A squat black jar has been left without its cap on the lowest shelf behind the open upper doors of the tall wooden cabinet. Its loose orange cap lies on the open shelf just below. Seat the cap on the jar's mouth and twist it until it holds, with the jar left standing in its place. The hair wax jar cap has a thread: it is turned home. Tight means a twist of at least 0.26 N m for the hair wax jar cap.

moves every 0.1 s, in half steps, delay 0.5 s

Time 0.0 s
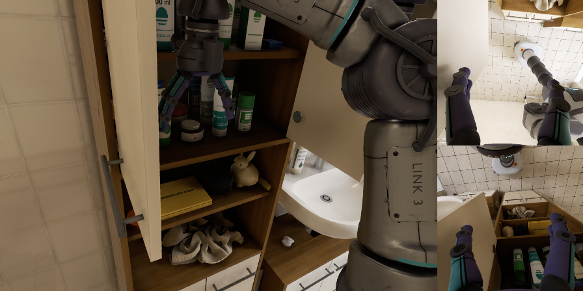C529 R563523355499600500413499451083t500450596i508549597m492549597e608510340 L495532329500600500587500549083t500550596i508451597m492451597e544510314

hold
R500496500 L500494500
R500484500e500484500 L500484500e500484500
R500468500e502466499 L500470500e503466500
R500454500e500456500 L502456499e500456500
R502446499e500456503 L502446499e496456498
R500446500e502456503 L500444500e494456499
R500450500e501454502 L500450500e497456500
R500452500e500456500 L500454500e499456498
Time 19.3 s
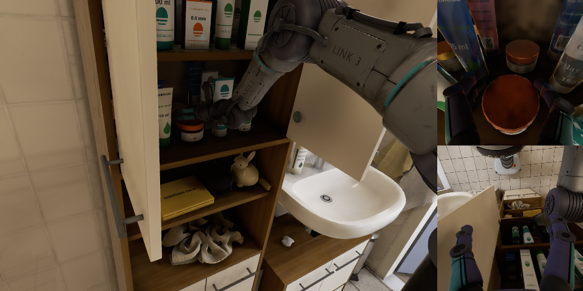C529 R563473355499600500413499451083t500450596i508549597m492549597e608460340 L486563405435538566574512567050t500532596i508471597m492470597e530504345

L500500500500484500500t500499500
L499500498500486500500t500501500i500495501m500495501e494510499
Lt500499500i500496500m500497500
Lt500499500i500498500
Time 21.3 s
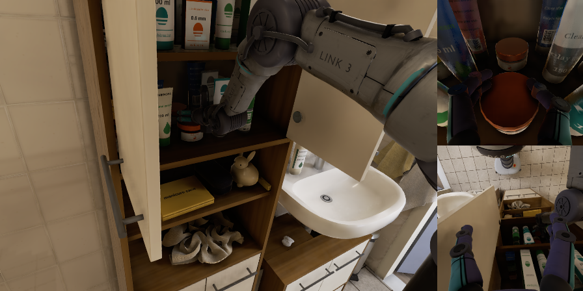C529 R563473355499600500413499451083t500450596i508549597m492549597e608460340 L487565406459536584591513539039t500524596i508475597m492473597e518505339

Lt500504500
L500514500496506498500t500504500m500503500
hold
hold
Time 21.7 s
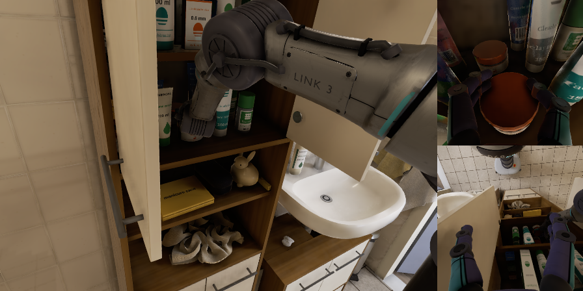C529 R563473355499600500413499451083t500450596i508549597m492549597e608460340 L487565406493535593599513503039t500525596i508475597m492474597e506510330

L500502500t500504500m500503500
L500492500
L500490500498490501500
L500490497498478501500t500499500m500501500
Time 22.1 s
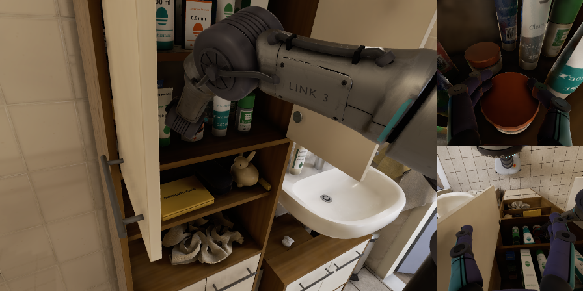C529 R563473355499600500413499451083t500450596i508549597m492549597e608460340 L487565406500536593599512495040t500526596i508475597m492474597e506512330

L503494498500466500500t500497500m500499500
L504498499500456500500m500498500
L500502500500450500500
L497500500500450500500
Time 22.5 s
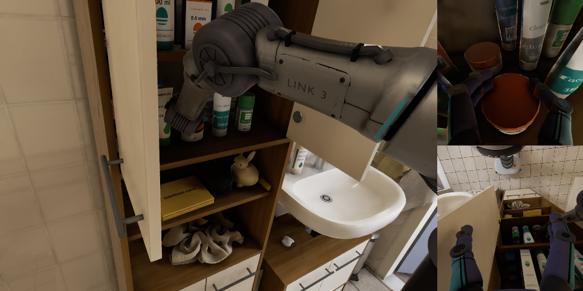C529 R563473355499600500413499451083t500450596i508549597m492549597e608460340 L487564406498537593599512498042t500529596i508475597m492477597e506509329

L496500498500450500500e566488545
L498498497500448500500
L499498498500448500500
L499500498500450500500
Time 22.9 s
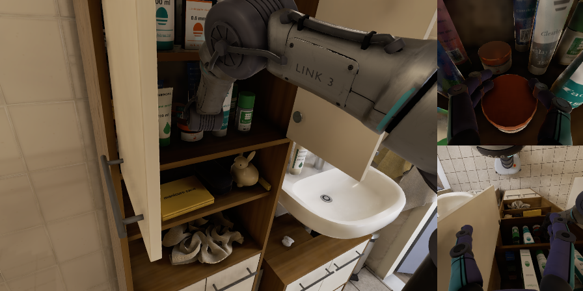C529 R563473355499600500413499451083t500450596i508549597m492549597e608460340 L487563406471537588596512527040t500526596i508475597m492476597e511504334

L499502498500450500500
L500504500502454499500
L502514499500468497500
L500522497499484498500
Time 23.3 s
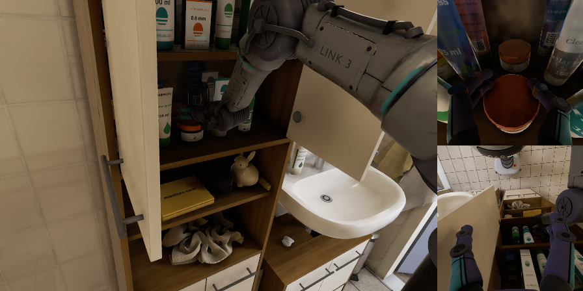C529 R563473355499600500413499451083t500450596i508549597m492549597e608460341 L486563405441537572580513559040t500526596i508475597m492475597e525503343

L499518498500502500500
L498518497500518500500
L498518497499532498500
L498518497498542497500
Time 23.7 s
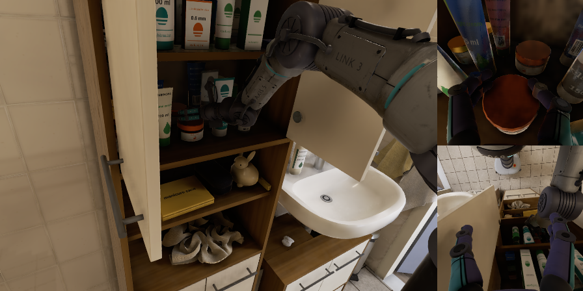C529 R563473355499600500413499451083t500450596i508549597m492549597e608460341 L486564405422537550558513580040t500526596i508475597m492475597e533509347

L498518497495546497500
L498518497495548497500
L499518496495548497500t500502500
L499518496495548497500t500502501m500502500
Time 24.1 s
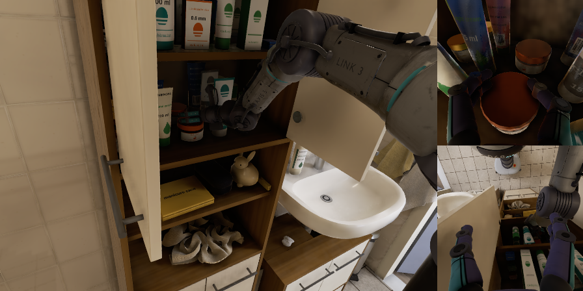C529 R563473355499600500413499451083t500450596i508549597m492549597e608460340 L486565405427535559566513574040t500525596i508475597m492474597e532508346

L499518498495548497500
L499518498496548498500
L499516498496548498500t500503501
L499516498494548499500
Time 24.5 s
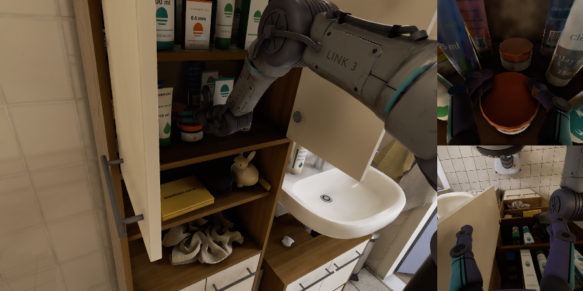C529 R563473355499600500413499451083t500450596i508549597m492549597e608460341 L487565406451535580587513548039t500525596i508475597m492474597e522505342

L499516498496540501500m500503500
L499514498496528501500t500504500m500503501
L500504497494516499500m500503501
L500492497494504499500
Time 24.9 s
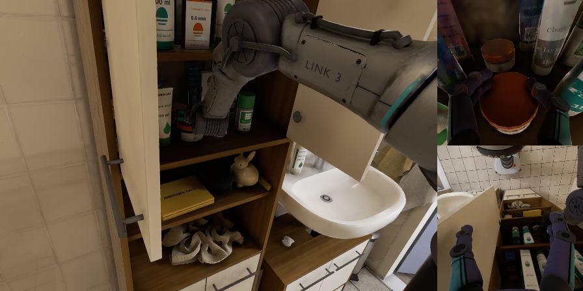C529 R563473355499600500413499451083t500450596i508549597m492549597e608460340 L487565406481535592598512516039t500525596i508475597m492473596e511508334

L500488497497490500500t500504500
L500488497500478500500t500501500m500501500
L502494499500466500500t500498500m500499499
L501498502500456500500
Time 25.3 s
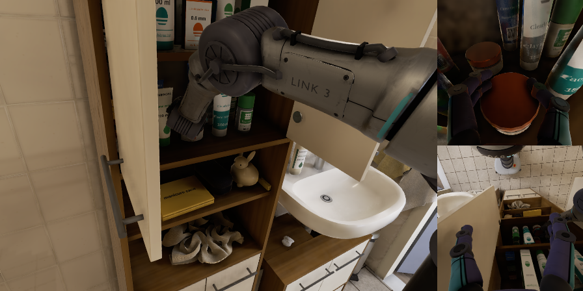C529 R563473355499600500413499451083t500450596i508549597m492549597e608460341 L487565406500536593599512495039t500525596i508475597m492474597e507511331

L500502500498452501500e552478540
L499502498498450501500m500499500
L498498497500448500500
L498498497500448500500
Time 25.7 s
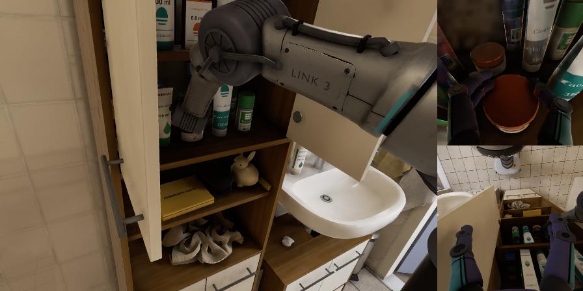C529 R563473355499600500413499451083t500450596i508549597m492549597e608460341 L487563406487537592599512509041t500528596i508475597m492476597e508506332

L497500500500450500500
L498500501502450499500
L500500500503450500500e540520519
L500504497502454499500
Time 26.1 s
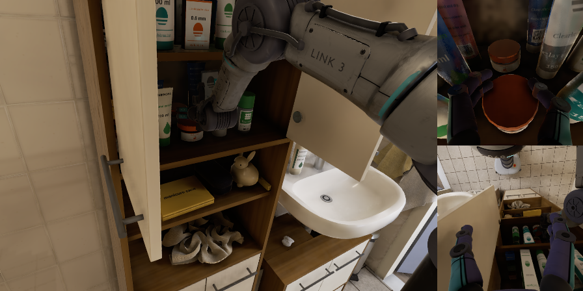C529 R563473355499600500413499451083t500450596i508549597m492549597e608460341 L487563405455538581589513543040t500526596i508475597m492475597e520503340

L499516496499468498500
L500524497499484498500
L499518498500502500500
L499518498499518498500
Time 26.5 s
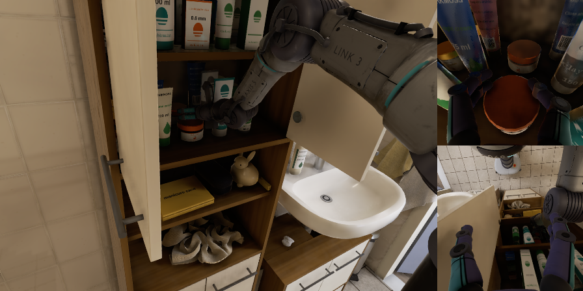C529 R563473355499600500413499451083t500450596i508549597m492549597e608460340 L486563405429537560568513572040t500526596i508475597m492475597e531505346

L499518498499532498500
L498518497496542498500
L498518497495546497500t500502500
L498518497495548497500
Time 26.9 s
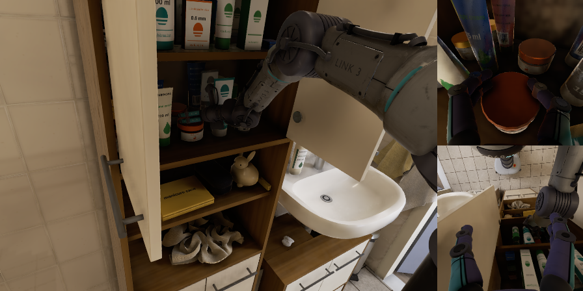C529 R563473355499600500413499451083t500450596i508549597m492549597e608460340 L486565405422536551558512581039t500525596i508475597m492474597e533510347

L499518496496548498500t500502500
L500518497496548498500t500503501m500502501
L500518497495548497500
L500516497495548497500
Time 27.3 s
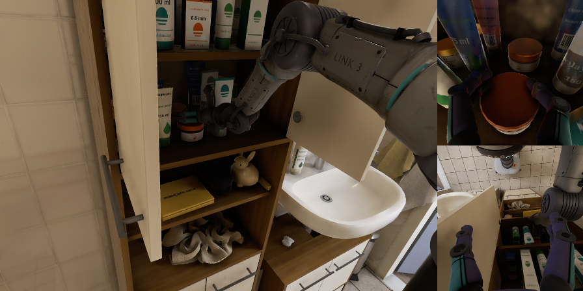C529 R563473355499600500413499451083t500450596i508549597m492549597e608460340 L486565406438535570577513562039t500525596i508475597m492474596e528506345

L499516498494548499500
L499516498494548499500t500505500m500503500
L499516498494538499500m500504500
L498516497494528499500
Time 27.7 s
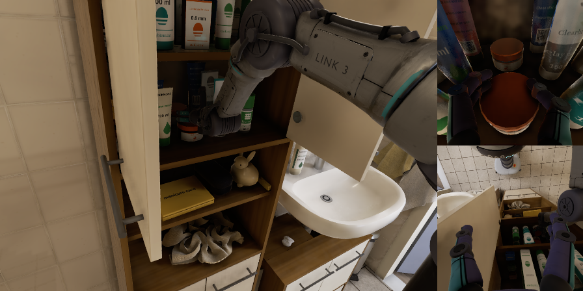C529 R563473355499600500413499451083t500450596i508549597m492549597e608460340 L487565406465535587594512532039t500524596i508475597m492473597e516506338

L500516497496516501500
Lt500505500
hold
Lt500505501
